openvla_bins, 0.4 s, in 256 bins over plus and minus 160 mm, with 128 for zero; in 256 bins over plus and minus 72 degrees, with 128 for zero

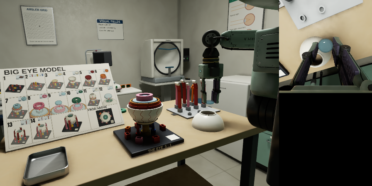R 303 24 749, 5 98 20, 100 -7 5, 33. Base. Camera 282, -4 -98 -20

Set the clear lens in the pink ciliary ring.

54 101 84 128 141 131 63 128 128 128
